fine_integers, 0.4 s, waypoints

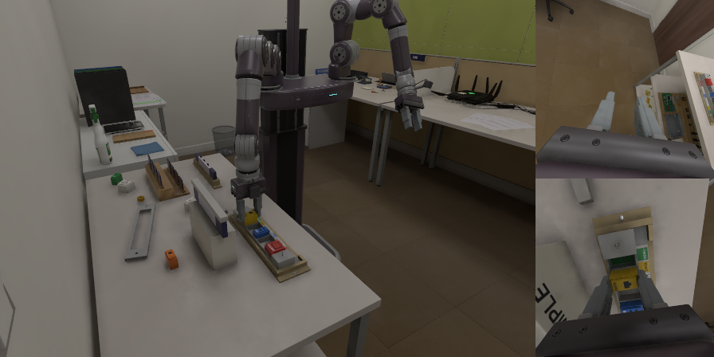R 446 -450 58, 1 -1 -100, -2 100 -1, 44. L 436 230 229, 63 -31 -71, -20 -95 24, 35. Base. Camera 1233 -781 606, -80 40 -45, 46 89 -2
44572,-44990,5823,-317,31269,-117,4380,43550,22961,22905,26503,-1405,10112,3517,0,0,0

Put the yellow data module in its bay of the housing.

44553,-44947,5529,-319,31261,-127,3392,43522,22975,22913,26500,-1408,10127,3517,-2,0,1
